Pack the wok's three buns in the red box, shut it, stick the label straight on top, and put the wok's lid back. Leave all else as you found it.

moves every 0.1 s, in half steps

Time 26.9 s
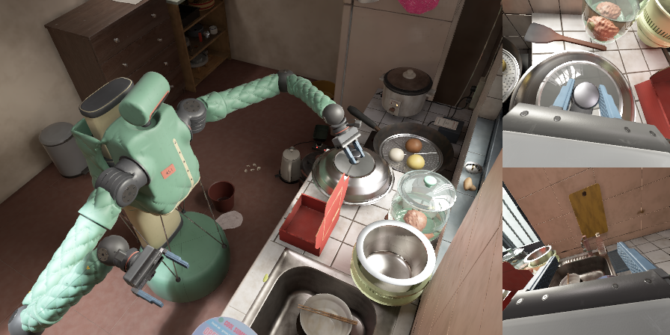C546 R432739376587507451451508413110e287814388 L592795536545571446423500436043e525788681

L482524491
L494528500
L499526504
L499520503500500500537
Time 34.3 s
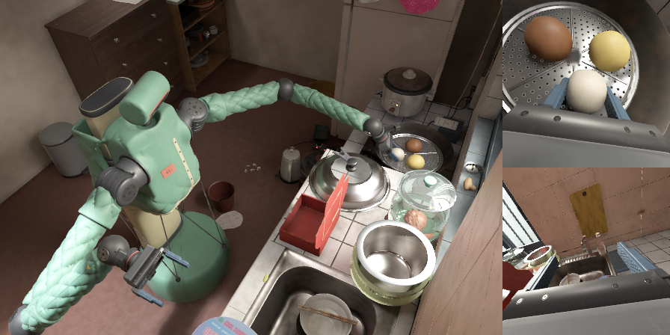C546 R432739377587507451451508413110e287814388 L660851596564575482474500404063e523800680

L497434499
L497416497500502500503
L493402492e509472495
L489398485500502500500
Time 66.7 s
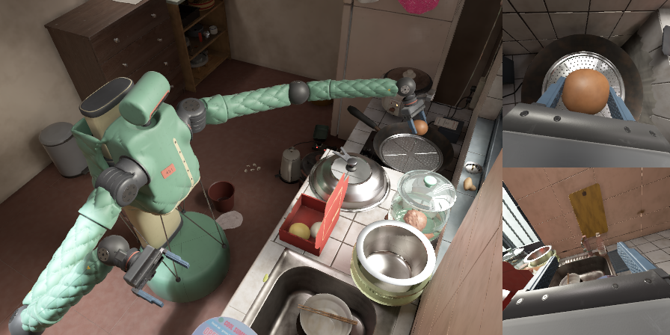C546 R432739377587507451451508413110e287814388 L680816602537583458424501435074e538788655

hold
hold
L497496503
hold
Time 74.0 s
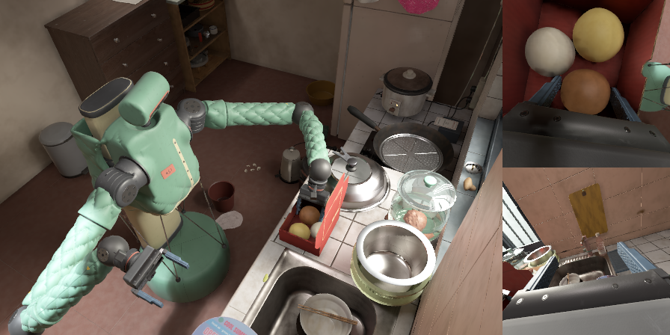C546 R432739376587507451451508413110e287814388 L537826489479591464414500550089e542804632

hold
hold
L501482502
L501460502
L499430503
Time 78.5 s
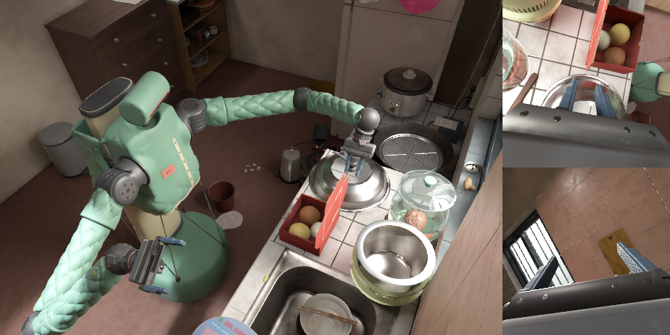C546 R438712374583459462473529408110e299817383 L578784508475587457414500550032e544786638

R509448522492484475500e536502487
R509450529492480475500e540504487
R510454532491478478500e540504487
R513458536488476481500e540502487
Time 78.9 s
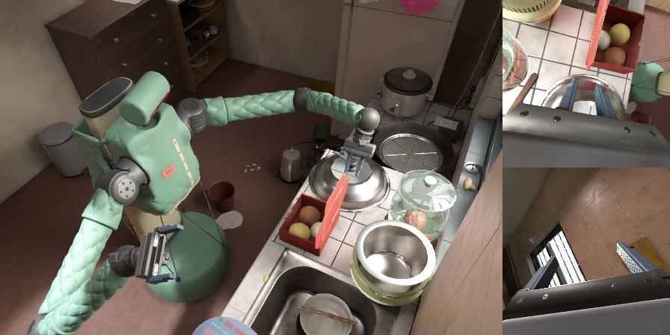C546 R441701379578443476490527404110e306816381 L578784508475587457414500551032e544786638

R517462539486476483500e544502486
R522468541485476486500e548502485
R529478543484474490500e550502486
R536488545481474493500e553502487
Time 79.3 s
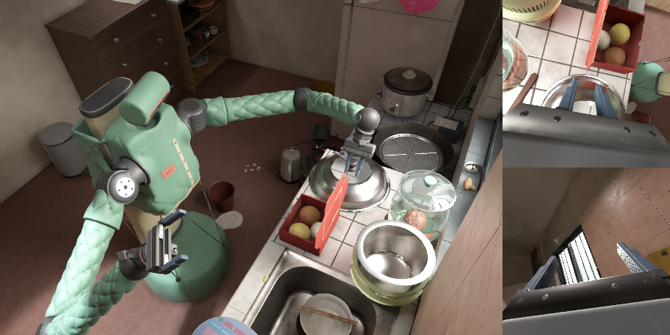C546 R445694387574433496511518402110e314816378 L578784508475587457414500551032e544786638

R542498545479474498500
R551510547478474503500
R560520548477476505500e565504487
R569532551473476509500e572504488
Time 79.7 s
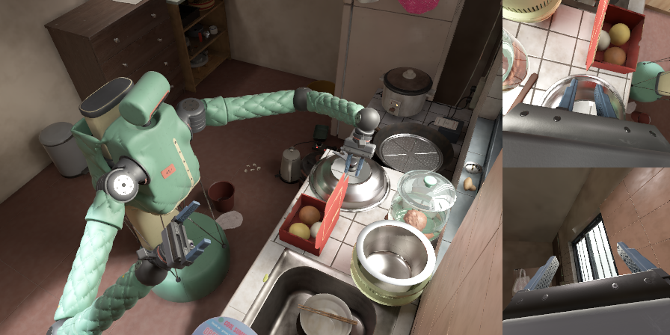C546 R457696398572435524532501405110e324815375 L578784508475587457414500550032e544786638

R575542552472476511500
R573548552471476514500e568494489
R577556555469476516500e570492490
R577562557469478521500e568486491
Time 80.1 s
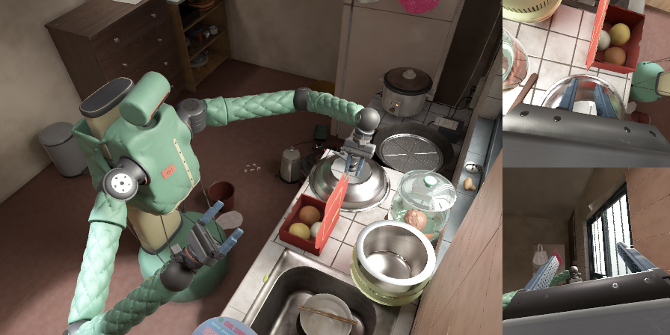C546 R472706407571447546547486413110e338814373 L578784508475587457414500551032e544786638

R575566556469480522500e567482491
R571572553468480525500e565480492
R568576550467482527500e565478494
R563578547467484527500e563474494
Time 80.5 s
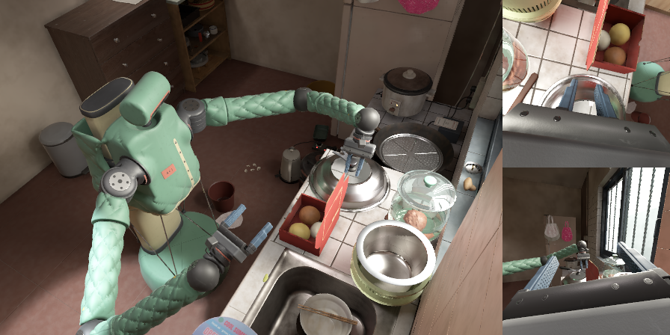C546 R491723419569476568564476427110e351810371 L578784508475587457414500551032e544786638

R562582543467484529500e566472496
R555582535467486529500e562470497
R552582530466488532500e563468499
R545580521466492532500
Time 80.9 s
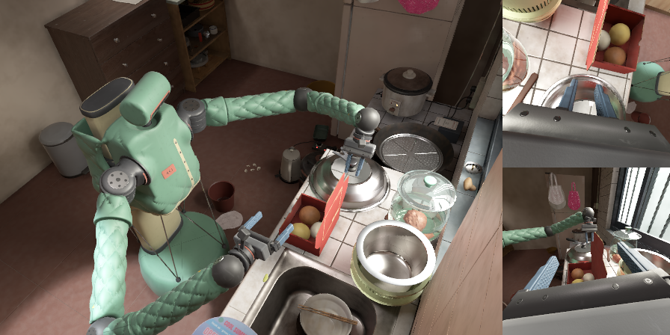C546 R503742427562509578577476441110e363803370 L578784508475586457414500551032e544786638

R538578515466494532500
R532574509468494531500
R530570503468494531500
R526564496467496529500
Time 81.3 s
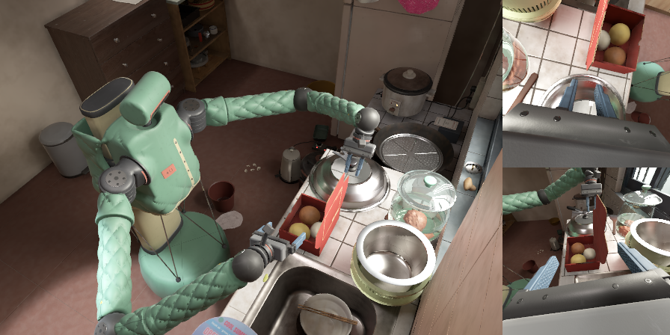C546 R512759429552541575585482450110e372795370 L578784509475586457414500550032e543786638

R518558492469500529500
R515554487471502528500
R512548484472502526500
R508540480474502523500
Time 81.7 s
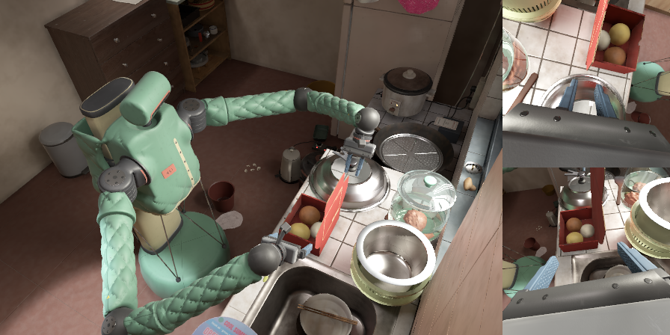C546 R516772426542565564588490453110e379788371 L578784509475586457414500551032e543786638

R505536477476502522500e538468507
R503530478478504522500e533466506
R502524479479504519500
R499520477480504517500
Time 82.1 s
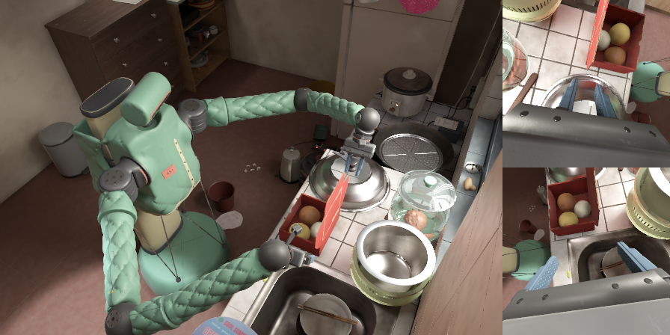C546 R517779422532579552588496453110e384780372 L578784509475586457414500551032e544786638

R498516480481504514500
R498512482485504511500
R498508486488502510500
R498504486490502509500
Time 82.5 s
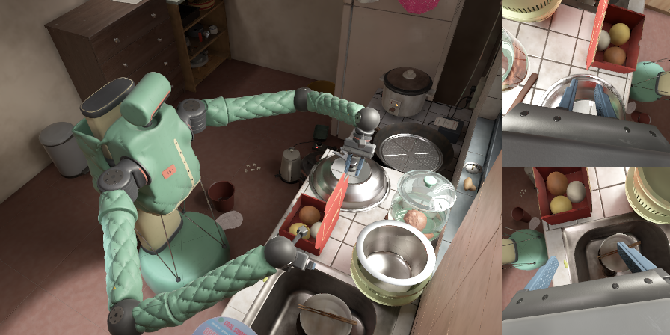C546 R517783417524588540587499451110e387777372 L578784509475586457414500551032e544786638

R497502490492502507500
R496500495
hold
R497498499
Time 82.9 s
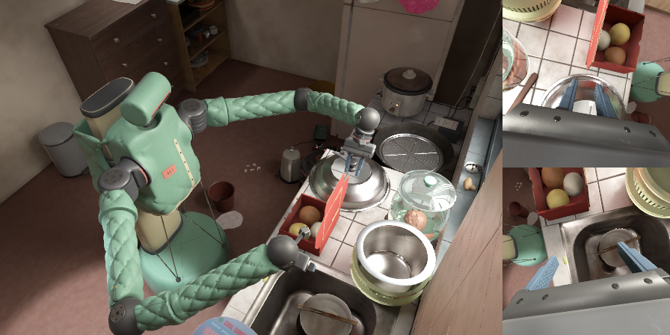C546 R517783416521590537587500450110e388776373 L579784509475586457414500551032e544786638

hold
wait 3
R496496501
R494494500
hold
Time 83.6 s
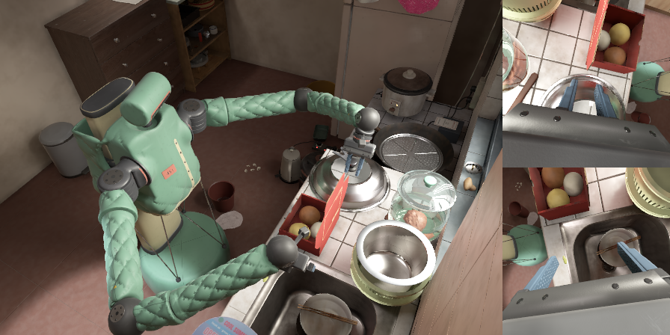C546 R516783415521590537586500450110e388775372 L579784509475586457414500551032e544786638

hold
hold
R510498512498500501496
R524498524498502501500
R545498542e561494520
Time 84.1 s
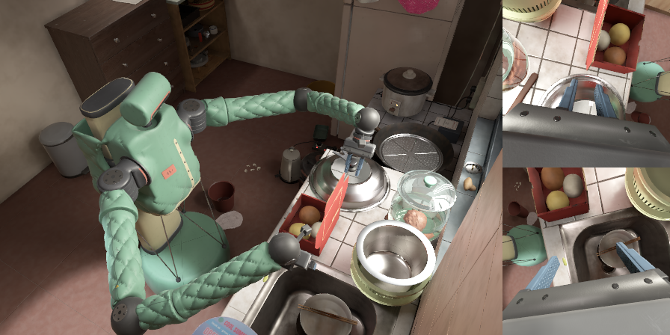C546 R518783417521591536586500450106e391775373 L578784509475586457414500550032e544786638

R558498557500502500496 L498498501
R554502558 L491502492
R544508551500500500496 L485510480
R533512544 L478512465
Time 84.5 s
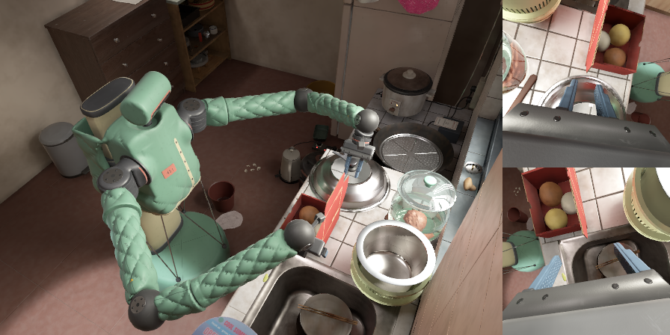C546 R531784429521591536586501449098e403774378 L577785506474586457414500551032e544786637

R526516542499500498496 L475514460
R520516536 L476514464500502500500
R514512529500500500496 L481510474
R507508517 L489506485
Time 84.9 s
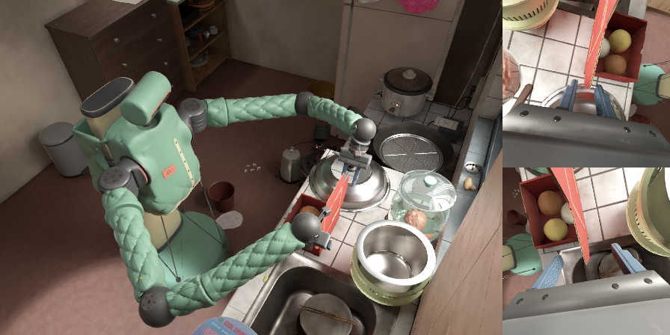C546 R536788436521591536586500449090e409775381 L573789500474586457414500551032e545788632

R501500504500500500496 L494500496
L496496499
R496496499502500499496 L496496499500500500496
hold
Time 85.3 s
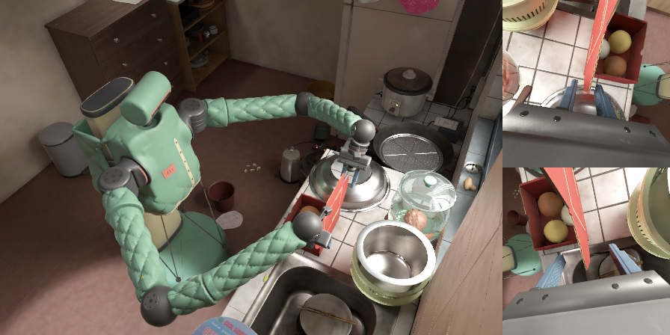C546 R536788438521591536586500449082e410776381 L573789499474586457414500551032e545788632

R498498501499500498496
R498498501 L498496501499500498496
R496498499500500500496
L498496501500500500496
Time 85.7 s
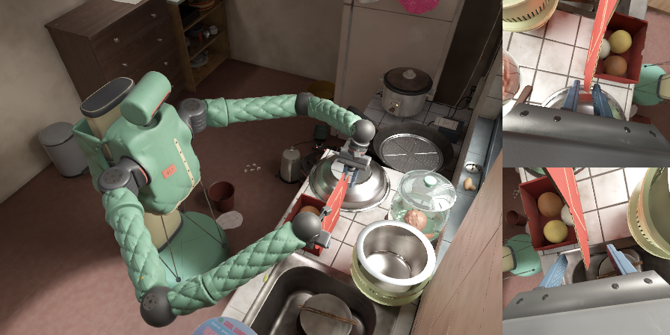C546 R536789438521591536586500449074e409776381 L573789499475586457414500551024e545788632

R498496501500500500496 L497496499
L497496499500500500496
R498496501500500500496
L496496501500500500496
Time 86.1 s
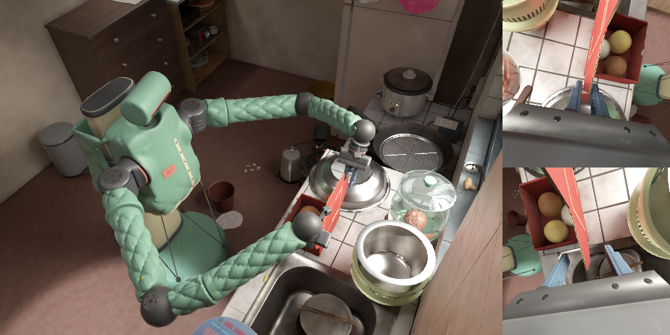C546 R536789438521591536586500449066e410776381 L573789499474586457414500551016e545788632

R497498499500500500496
L497498499500500500497
R496498499500500500496
L497496499500500500497
